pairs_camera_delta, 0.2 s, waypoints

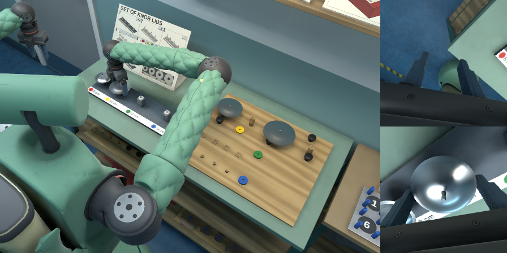R -332 -190 1516, -4 63 77, 58 64 -50, 99. L -679 -324 1450, -4 64 77, 99 11 -4, 48. Base. Camera 1124, 4 -64 -77

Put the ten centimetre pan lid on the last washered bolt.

R: position x=+0 y=+1 z=+0 grip=+11 | L: position x=+0 y=+0 z=+0 | base forward=+0 left=+0 turn_left=+0.0
